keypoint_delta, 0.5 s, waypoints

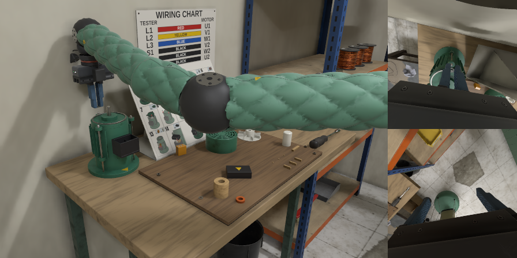R 899 164 1300, 0 100 0, 96 0 29, 110. L -301 302 945, 1 100 -1, 71 0 70, 10. Base. Camera 1296, 0 38 93, 100 0 0

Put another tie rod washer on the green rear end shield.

R501499499499501500499501500 L499510500495500497501500503 B500500499
